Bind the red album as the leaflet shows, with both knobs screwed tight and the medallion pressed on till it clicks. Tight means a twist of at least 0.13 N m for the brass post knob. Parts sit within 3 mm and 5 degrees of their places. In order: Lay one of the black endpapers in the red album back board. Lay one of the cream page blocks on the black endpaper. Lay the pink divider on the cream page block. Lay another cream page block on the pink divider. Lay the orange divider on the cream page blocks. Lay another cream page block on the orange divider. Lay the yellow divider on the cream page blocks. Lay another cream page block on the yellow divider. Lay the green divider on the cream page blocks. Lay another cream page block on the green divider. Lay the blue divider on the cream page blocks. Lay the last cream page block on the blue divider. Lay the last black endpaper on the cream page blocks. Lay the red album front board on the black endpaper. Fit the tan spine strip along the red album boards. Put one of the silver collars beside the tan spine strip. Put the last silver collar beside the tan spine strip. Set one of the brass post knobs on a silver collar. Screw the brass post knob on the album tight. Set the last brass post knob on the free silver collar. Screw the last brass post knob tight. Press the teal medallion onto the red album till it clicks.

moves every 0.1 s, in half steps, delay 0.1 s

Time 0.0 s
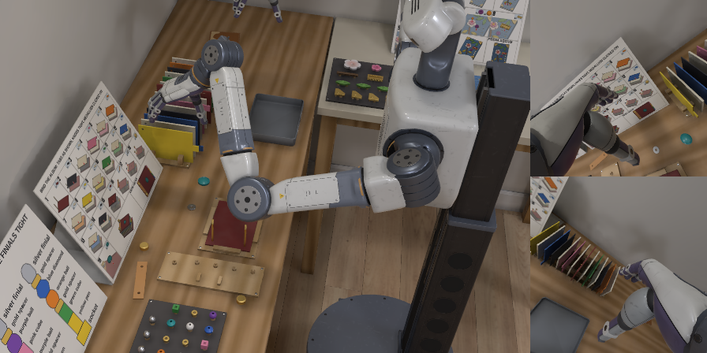C541 R508745700500600500402500518096t515488623i521606624m504606625r487607622l472604602e612703719 L462763606500600500598500482096t515512623i521394624m504394625r487393622l472396602e507769542

hold
R500496500 L500494500
R500482500e500482500 L500482500e500482500
R500464500e500464500 L500464500e500464500
R500448500e500450500 L500450500e500450500
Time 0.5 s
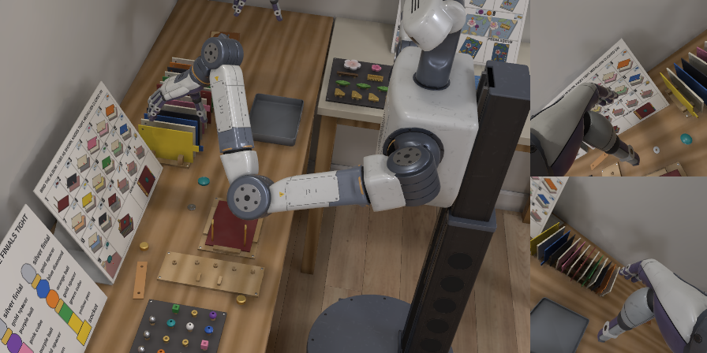C541 R508743700500600500402500518096t515488623i521606624m504606625r487607622l472604602e612702719 L462761606500600500598500482096t515512623i521394624m504394625r487393622l472396602e507768543

R502442500e500448498 L500442498e498446502
R500444500e500450498 L500444500e498448502
R500452500e500454500 L500452500e500454502
R500456500e500454500 L500456500e500456500
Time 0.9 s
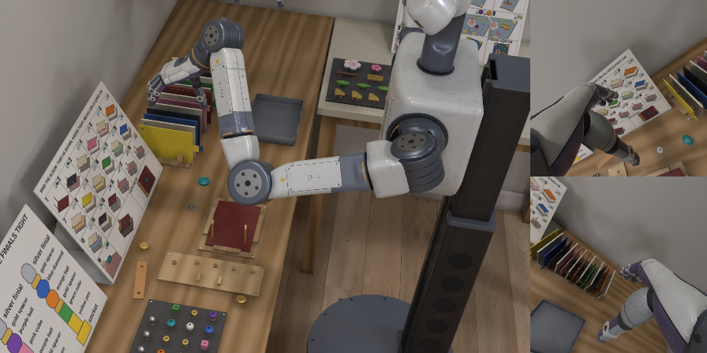C541 R508732700500600500402500518096t515488623i521606624m504606625r487607622l472604602e612692719 L462750606500600500598500482096t515512623i521394624m504394625r487393622l472396602e506757543

R500460500e500456500 L500460500e500458498
R500470500e500462502 L500470500e502466496
hold
hold
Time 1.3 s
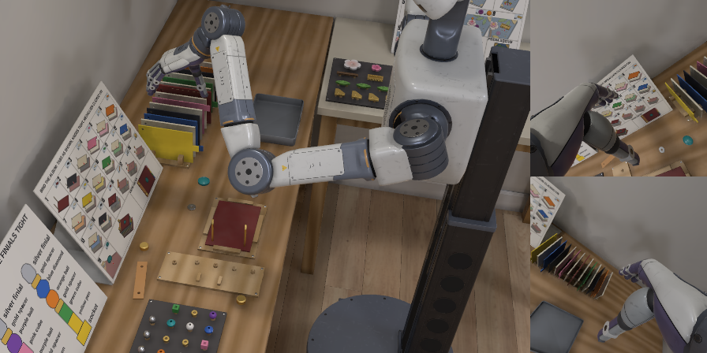C541 R508725700500600500402500518096t515488623i521606624m504606625r487607622l472604602e612683719 L462743606500600500598500482096t515512623i521394624m504394625r487393622l472396602e506749543

hold
hold
hold
hold
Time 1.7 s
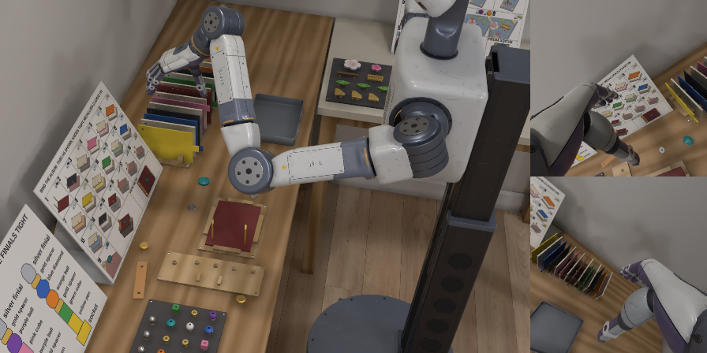C541 R508725700500600500402500518096t515488623i521606624m504606625r487607622l472604602e612683719 L462743606500600500598500482096t515512623i521394624m504394625r487393622l472396602e507749543

B500507500
B500520500
B500530500
B500530500
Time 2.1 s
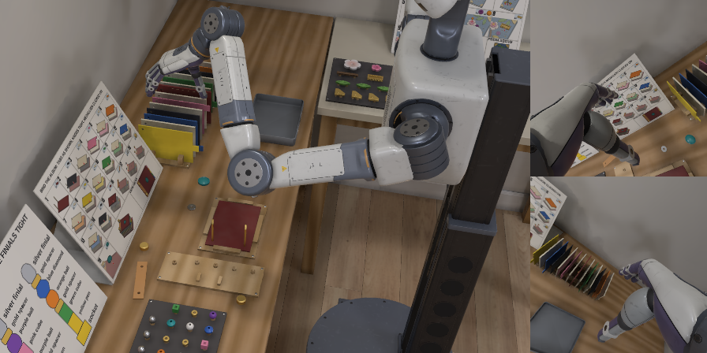C541 R508726697500600499402500518096t515488623i521606624m504606625r487607622l472604602e611683716 L461743603500600499598500482096t515512623i521394624m504394625r487393622l472396602e506749539

B500519500
hold
hold
hold
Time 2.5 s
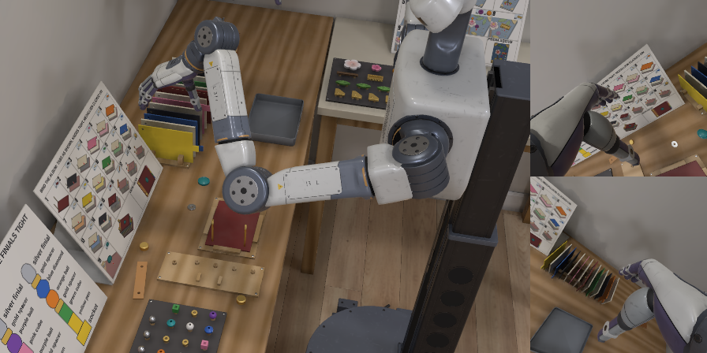C541 R506724687500600501402500518096t515488623i521606624m504606625r487607622l472604602e610683707 L459743593500600501598500482096t515512623i521394624m504394625r487393622l472396602e505749530

hold
hold
hold
hold
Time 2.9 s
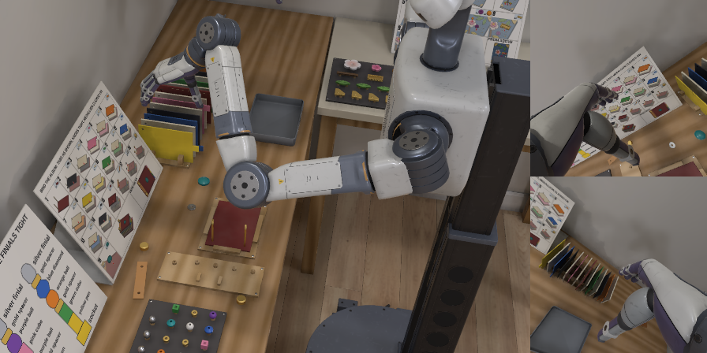C541 R506725688500600500402500518096t515488623i521606624m504606625r487607622l472604602e610683708 L460743594500600500598500482096t515512623i521394624m504394625r487393622l472396602e505749532

hold
hold
hold
hold
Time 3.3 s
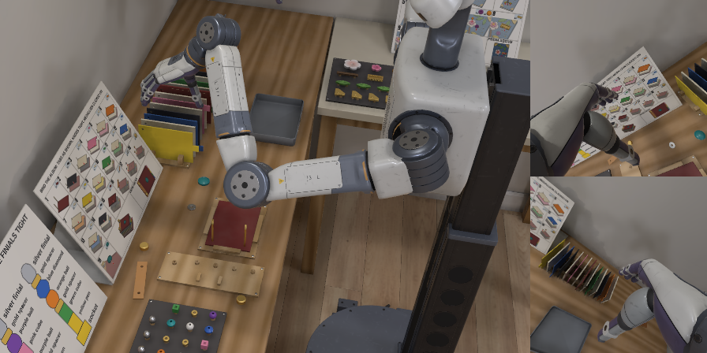C541 R506725689500600500402500518096t515488623i521606624m504606625r487607622l472604602e610683708 L460743595500600500598500482096t515512623i521394624m504394625r487393622l472396602e505749531

R500500500
R503508508500504500500
R506518521500510498500
R509530531498516498500
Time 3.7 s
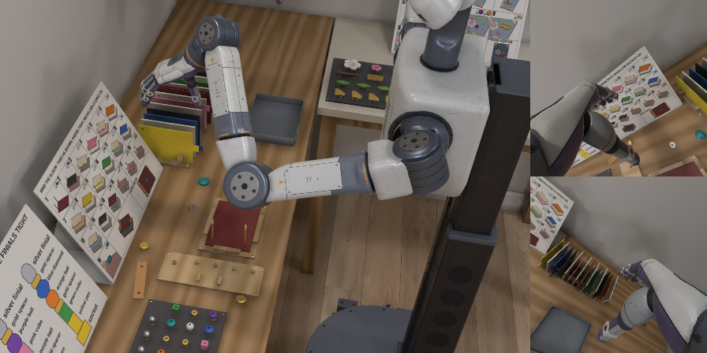C541 R506726689500600500402500519096t515488623i521606624m504606625r487607622l472604602e610683708 L460743595500600500598500482096t515512623i521394624m504394625r487393622l472396602e505749531

R513542539498520498500e509536515
R516554546498526498500e512548519
R519566554500532498500e512552519
R521578558500536498500e512560519
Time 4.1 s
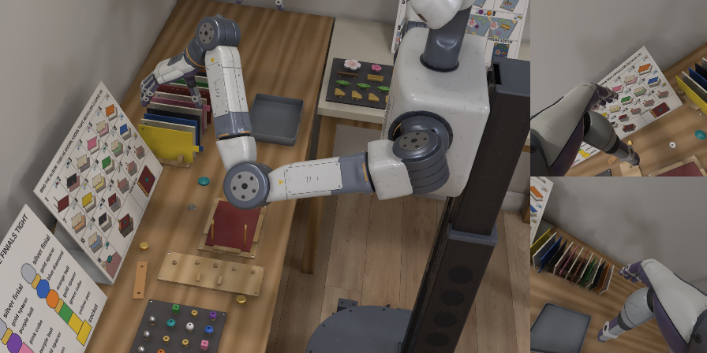C541 R509735697502600499406502534096t515488623i521606624m504606625r487607622l472604602e612689711 L460743595500600500598500482096t515512623i521394624m504394625r487393622l472396602e505749531

R523588556500538498500e512568519
R522596550500540500500e509576517
R518602544500544504500e505582514
R515606531501544506500e501590512
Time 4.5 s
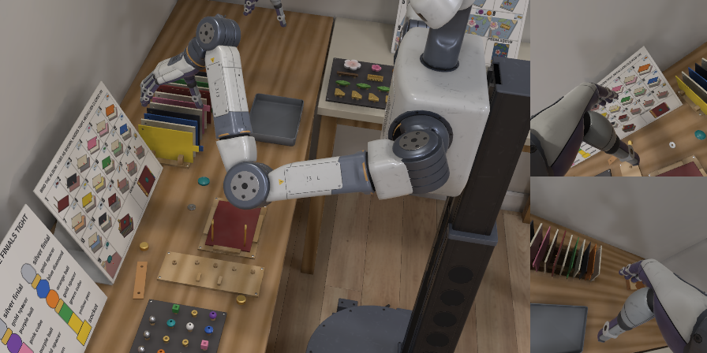C541 R513752708501600498418502557096t515488623i521606624m504606625r487607622l472604602e614702714 L460743595500600500598500482096t515512623i521394624m504394625r487393622l472396602e505749531

R510606521501546510500e499600510 Le500500498
R501604506503544516500e494606505
R493598491502542522500e488612497
R482588472502540528500e479614490
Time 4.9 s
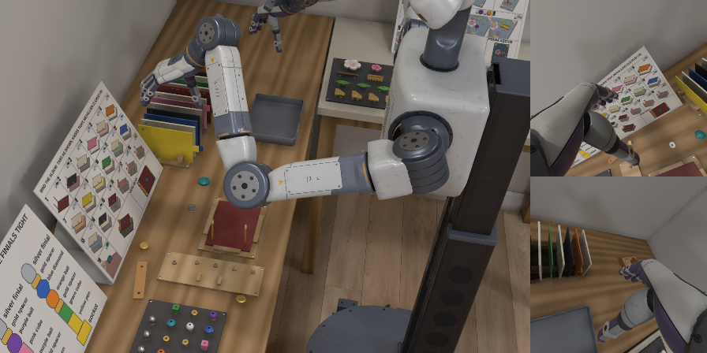C541 R514773712492600499439496579096t515488623i521606624m504606625r487607622l472604602e614721716 L460743595500600500598500482096t515512623i521394624m504394625r487393622l472396602e505749531

R476580458501540534500e473614484
R467566445501536540500e468610477
R463548441500534544500e464604471
R463534437500534550500e465596467
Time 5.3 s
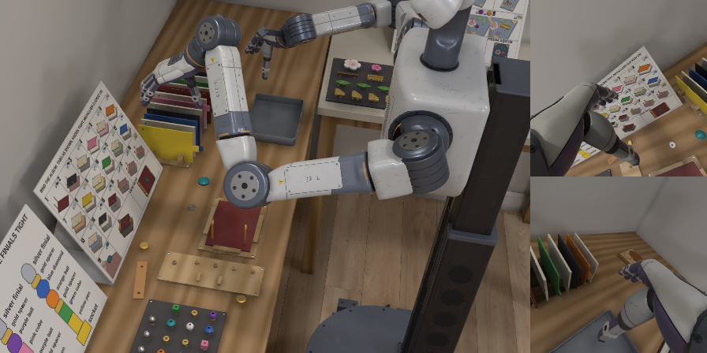C541 R507788702466594505467483593096t515488623i521606624m504606625r487607622l472604602e608748712 L460743595500600500598500482096t515512623i521394624m504394625r487393622l472396602e505749531

R467520435499532554500e465586465
R473510435497530556500e467578461
R479500440497528558500e471570461
R485492444495526558500e475562462
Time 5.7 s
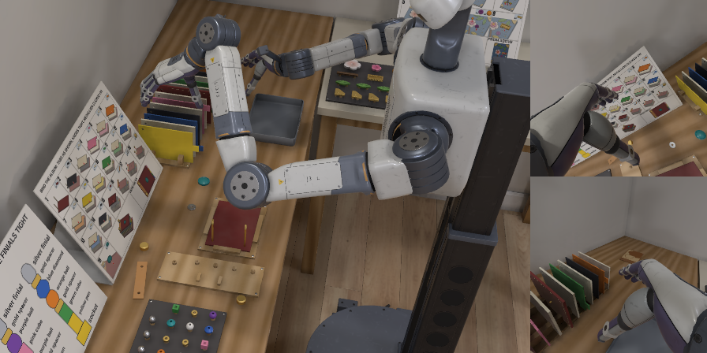C541 R501790691439579513491477597096t515488623i521606624m504606625r487607622l472604602e603760707 L460743595500600500598500482096t515512623i521394624m504394625r487393622l472396602e505749531

R493486445495524558500e477556462
R498482448493520556500e481550462
R502480450493516554500e485544465
R506480456494514550500e489538467
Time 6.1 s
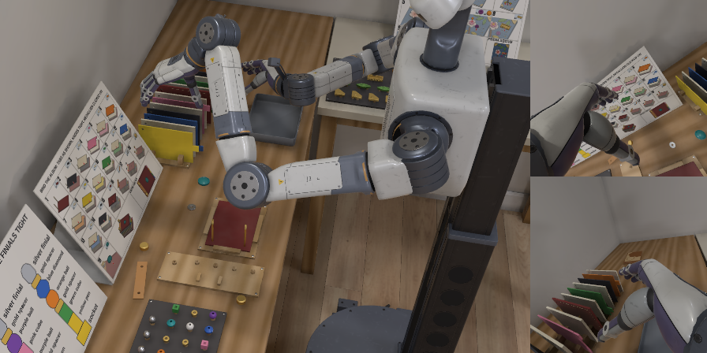C541 R499786681417551522514482597096t515488623i521606624m504606625r487607622l472604602e598772699 L460743595500600500598500482096t515512623i521394624m504394625r487393622l472396602e505749531

R510480459492512545500e488532471
R511480463492508542500e490526475
R511482469493506536500e494522479
R510486475496506528500e496518482
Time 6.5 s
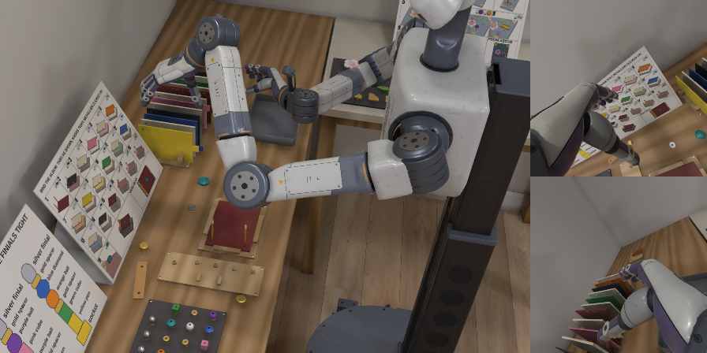C541 R500781673407526526525493597096t515488623i521606624m504606625r487607622l472604602e596778693 L460743595500600500598500482096t515512623i521394624m504394625r487393622l472396602e505749531

R508490481496504520500e495512486
R505494486499502514500
hold
R500500500500500502500
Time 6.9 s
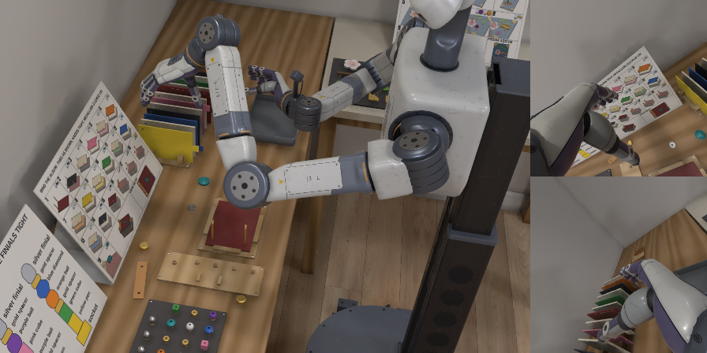C541 R502778670405514528528498596096t515488623i521606624m504606625r487607622l472604602e595781690 L460743595500600500598500482096t515512623i521394624m504394625r487393622l472396602e505749531

hold
hold
hold
R491512491t500504501i500495501m500495500r500495500l500497502e502516482 L505514486t500498501i500501500m500501500r500503500l500502501e500508476
R478528480t500510501i500490501m500489500r500489500l500492504e501536460 L513532469t500489503i500506502m500503501r500506500l500504502e501514446
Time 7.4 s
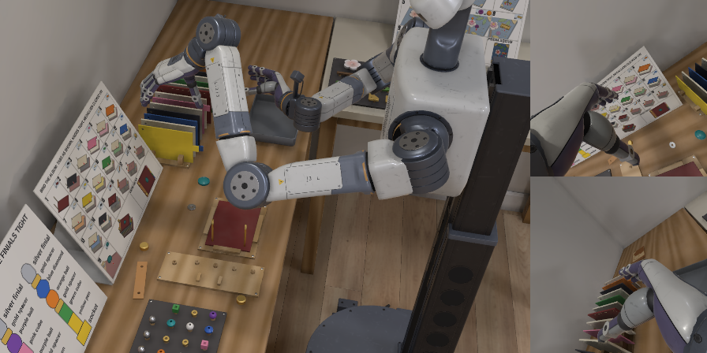C541 R502778670405514528528498596096t515488623i521606624m504606625r487607622l472604602e595781690 L460743595500600500598500482096t515512623i521394624m504394625r487393622l472396602e505749531

R459556464t500511501i500486501m500488500r500488500l500491504e499562424 L523562442t500496501i500506501m500505500l500503502e506528406
R444574453t500513500i500488500m500488500r500488500l501492504e497574397 L531582420t500491501i500513501m500510500r500510500l500506503e522548389
R434586446t500512500i500489500m500488500r500488500l501493503e492572383 L536596407t500491499m500511499r500511500
R432584448t500512500i500489500m500488500r500488500l500483503e474550399 L538598405t500490500i500510500m500511500r500512500l501507503
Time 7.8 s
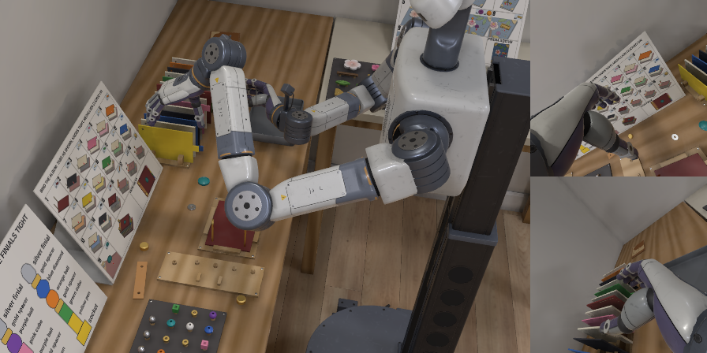C541 R495788664405514528528499596077t515500624i521591626m504593625r488594622l472595607e595791677 L464753585500600500598500482088t515505625i521403626m504400626r488400622l472400605e506754516

R435574462t500513500i500489500m500488500r500488500l500484502 L540600405t500491499i500509499m500512500r500511500l501506503
R442558479t500512500i500488500m500488500r500488500l500488500e465516443 L540602405t500497500i500502500m500502500r500505500l500507503
R456538494t500510500i500488500m500488500r500488500l500491499e482512454 L538602405t501482499i500508500m500505500r500504500l500508502
R472522500t500509500i500488500m500488500r500488500l500490500e493510463 L538602405t500492500i500509500m500509500r500509500l500506501
